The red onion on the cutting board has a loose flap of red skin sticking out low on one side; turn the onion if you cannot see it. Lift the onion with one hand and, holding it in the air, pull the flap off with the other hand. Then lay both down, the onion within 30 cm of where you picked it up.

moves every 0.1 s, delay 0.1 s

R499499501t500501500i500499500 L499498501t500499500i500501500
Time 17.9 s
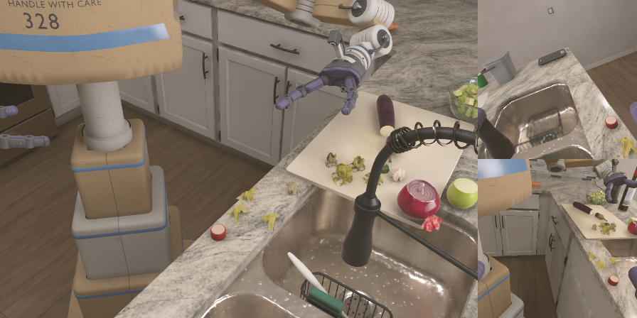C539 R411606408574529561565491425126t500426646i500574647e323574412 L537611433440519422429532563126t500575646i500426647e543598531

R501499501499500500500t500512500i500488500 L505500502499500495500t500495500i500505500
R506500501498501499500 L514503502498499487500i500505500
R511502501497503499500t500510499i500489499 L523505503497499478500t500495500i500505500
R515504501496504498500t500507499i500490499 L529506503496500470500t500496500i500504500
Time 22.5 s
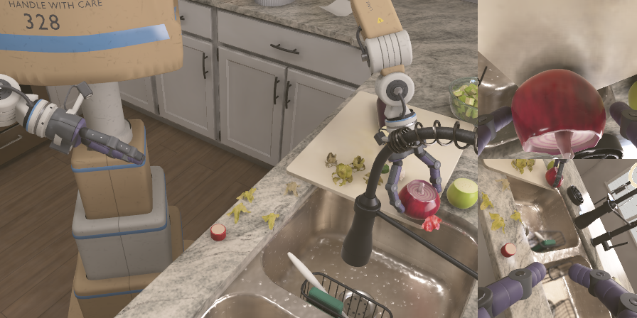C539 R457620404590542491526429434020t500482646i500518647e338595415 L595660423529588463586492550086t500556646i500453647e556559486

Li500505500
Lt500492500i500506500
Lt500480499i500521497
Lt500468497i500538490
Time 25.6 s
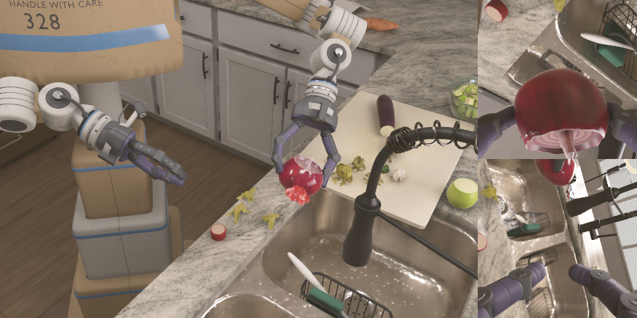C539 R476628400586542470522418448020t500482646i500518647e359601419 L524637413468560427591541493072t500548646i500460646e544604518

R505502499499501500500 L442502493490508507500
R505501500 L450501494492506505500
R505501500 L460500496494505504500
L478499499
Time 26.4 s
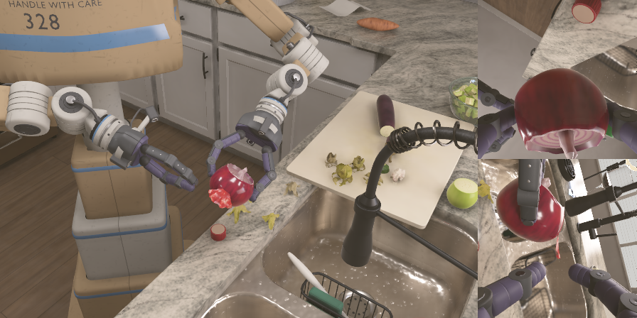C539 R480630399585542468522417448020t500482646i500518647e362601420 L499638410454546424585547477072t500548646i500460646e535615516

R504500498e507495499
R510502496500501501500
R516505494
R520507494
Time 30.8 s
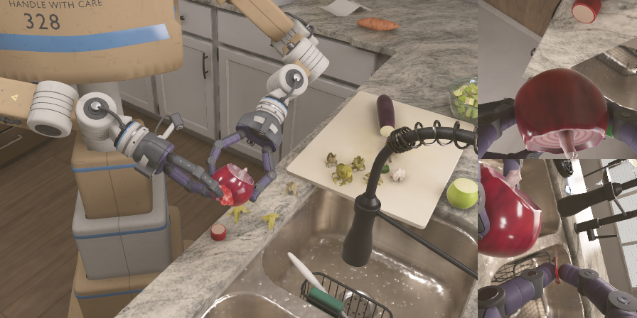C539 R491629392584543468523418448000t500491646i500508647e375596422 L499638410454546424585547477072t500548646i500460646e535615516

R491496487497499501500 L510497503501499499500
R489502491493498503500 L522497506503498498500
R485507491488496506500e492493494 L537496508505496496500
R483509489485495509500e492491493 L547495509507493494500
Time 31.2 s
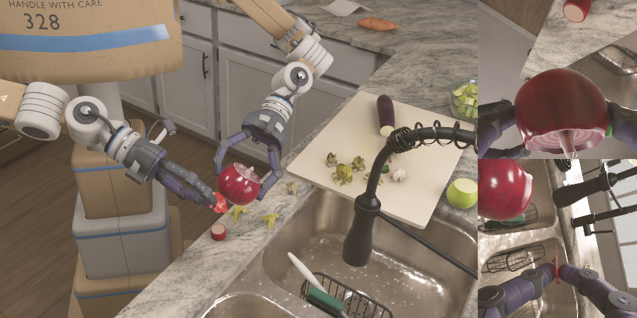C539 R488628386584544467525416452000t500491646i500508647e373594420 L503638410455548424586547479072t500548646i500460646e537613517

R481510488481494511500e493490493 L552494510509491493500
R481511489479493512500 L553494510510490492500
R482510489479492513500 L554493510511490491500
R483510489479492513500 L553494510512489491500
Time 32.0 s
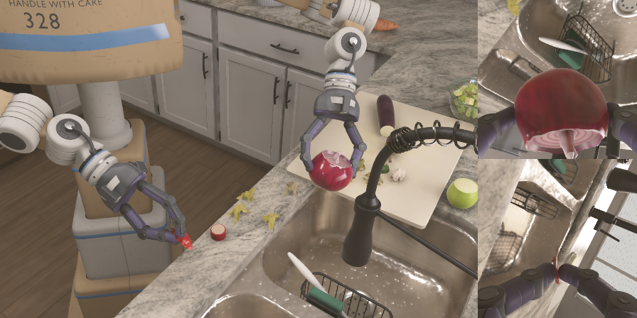C539 R474639376575550457560421514000t500491646i500508647e367586415 L551636419492577437595525518072t500548646i500460646e553586516

R487515493481491515500e508491499 L553495510511486489500
R489517494481491515500 L554497510511487490500
R491521495481491516500 L553503510510488490500
R493524497482491516500 L553510511509489490500e507443480
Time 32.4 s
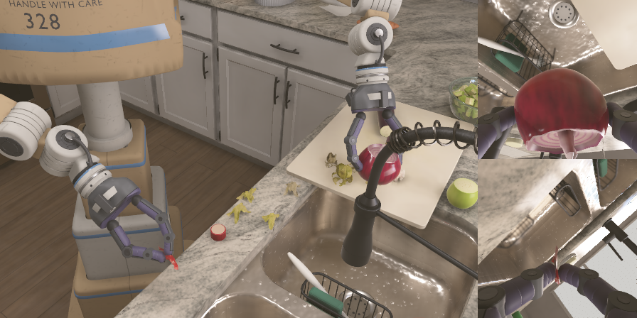C539 R470645372571553453570440539000t500491646i500508647e369584414 L571635422511585448593510536072t500548646i500460646e556576511

R495529499484492514500 L546522512507490491500e502442471
R497531501488494510500 L534534509506492493500
R498526502494497506500e513522514 L520542505504495495500
R498519502498499502500 L508543503
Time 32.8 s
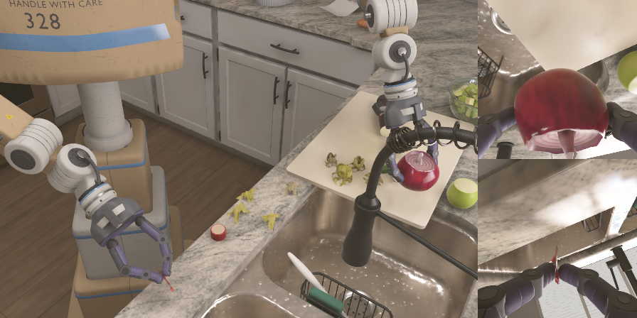C539 R469659371566555448574467559000t500491646i500508647e376590419 L593647426528588462587493549072t500548646i500460646e557555496

R498512502 L502532503
R499506502 L500518503
R499502502 L499506503
hold
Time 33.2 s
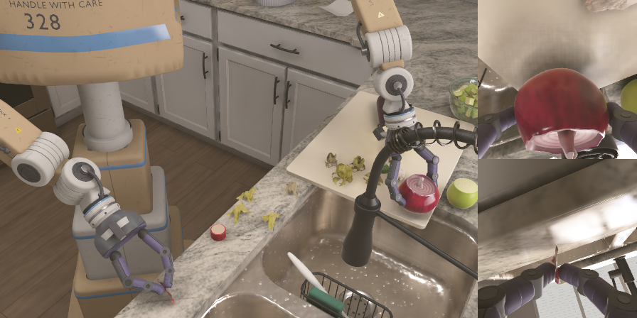C539 R469664371565555448574468559000t500491646i500508647e376593421 L594659426530588463586492550072t500548646i500459646e557558490

L498498502
R498498501
Rt500504498i500494497 L498499502t500471496i500540488
Rt500501499i500498499 Lt500490500i500515499
Rt500499500i500501500 Lt500501500i500499500
Rt500497500i500503500 Lt500503500i500497500
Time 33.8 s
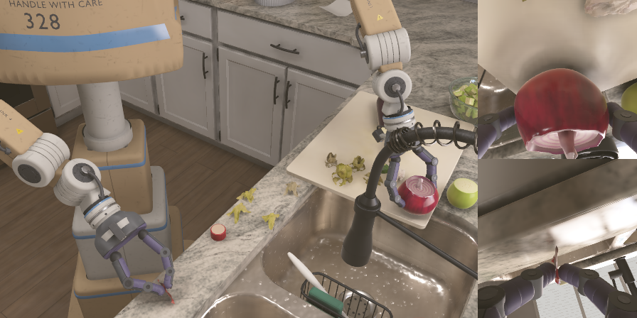C539 R468665371565555448574468559001t500491646i500509647e377594421 L594660426530588462586492550074t500549646i500459647e557558490

Rt500495500i500505500 Lt500504500i500495500
Rt500489500i500511500 Lt500511500i500485500
Rt500491500i500509500 Li500485500
Lt500502500i500491500
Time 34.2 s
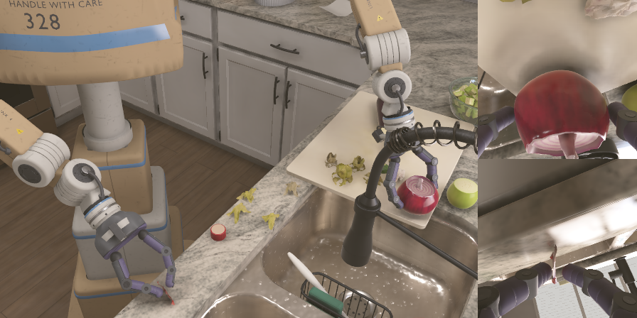C539 R469665371565555448574468559017t500483646i500516647e377594421 L594660426530588462586492550092t500558646i500449647e557558490

hold
L499497501i500501500
R498497502 L498495502
R495491504 L496488505
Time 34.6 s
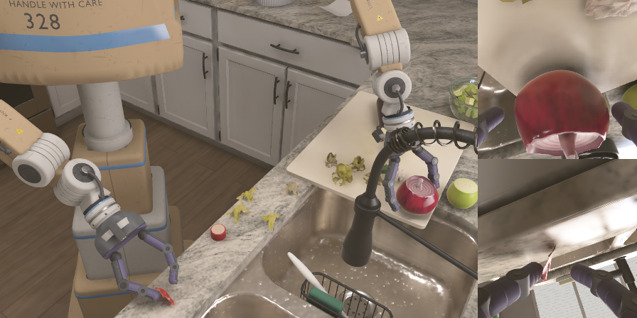C539 R468665371565555448574468559024t500479646i500520647e377594421 L594660426530588462586492550097t500557646i500444647e557558490

R491483507 L493478510
R486473511 L490465515500499499500e503509542
R483464514 L486456518e502536554
R481459515 L483452518500500500500
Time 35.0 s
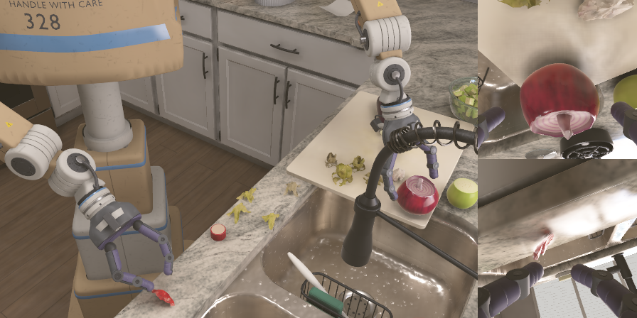C539 R465657374565555448574468559024t500479646i500520647e368586414 L592650430531587462586492551096t500557646i500444647e558565507

R481461515 L485453519
R484466512 L488459516
R488474509e489482494 L491468512e500496503
R493484505 L495481508e501492500
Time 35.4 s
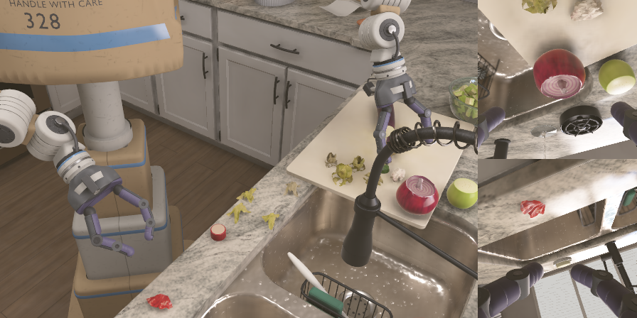C539 R458644379565555448574468559024t500479646i500520647e360579410 L587634435530587461586492550096t500557646i500444647e556576514

Le501493499
L499497502
hold
hold
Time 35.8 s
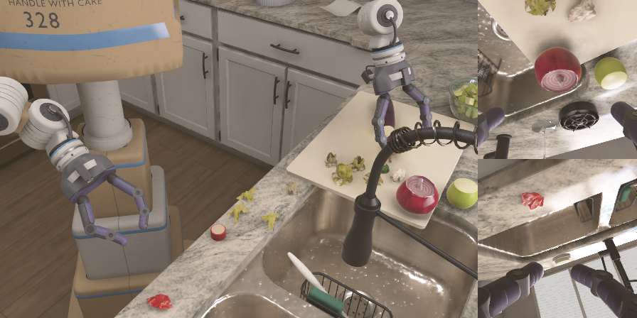C539 R457640380565555448574468559024t500479646i500520647e359575410 L586630437530587462586492550096t500557646i500444647e556574514

L498498502
hold
hold
hold
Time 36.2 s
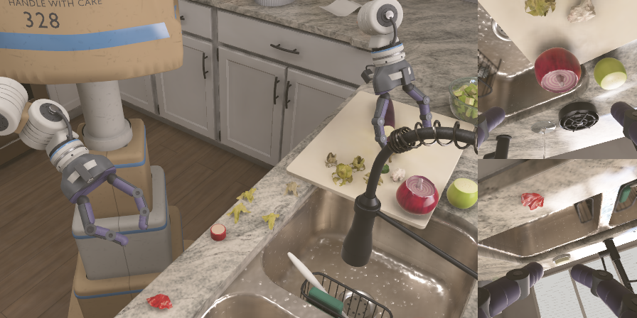C539 R457640380565555448574468559024t500479646i500520647e359575410 L586630437530588462586492551096t500557646i500444647e556574514

hold
hold
hold
hold
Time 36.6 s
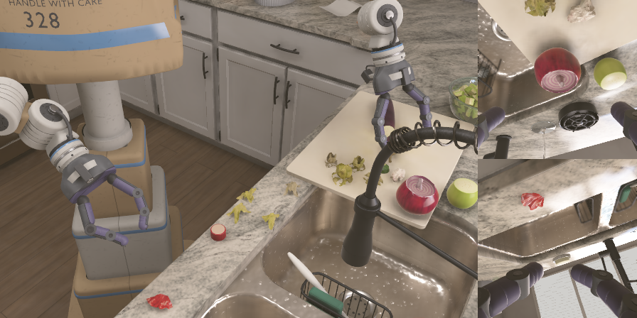C539 R457640380565555448574468559024t500479646i500520647e359575410 L586630437530588462586492551096t500557646i500444647e556574514

done
